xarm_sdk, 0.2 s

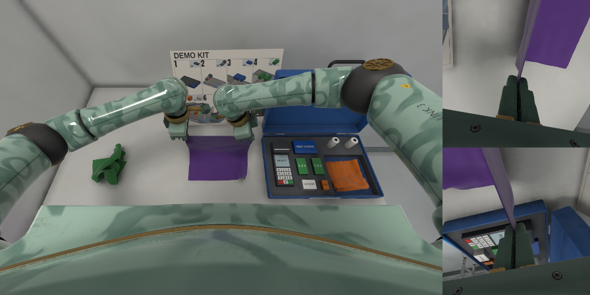R 412 -107 133, 0 -42 -91, 100 0 0, 2. L 412 128 133, 0 0 -100, -100 0 0, 2. Base. Head 0 63. Camera 96 0 671, 45 0 -89, 0 -100 0
right.set_servo_cartesian([412.0, -107.0, 133.4, 179.7, 25.0, 89.8])
right.set_gripper_position(15)
left.set_servo_cartesian([412.1, 128.3, 133.4, 179.9, 0.3, -90.0])
left.set_gripper_position(14)
base.move(0.0, 0.0, 0.0)
head.move(-0.1, 63.0)

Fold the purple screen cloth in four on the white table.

right.set_servo_cartesian([407.4, -108.2, 125.0, 177.5, 24.2, 88.9])
right.set_gripper_position(33)
left.set_servo_cartesian([407.2, 128.9, 124.9, 182.1, 0.5, -90.0])
left.set_gripper_position(0)
base.move(0.0, 0.1, 0.0)
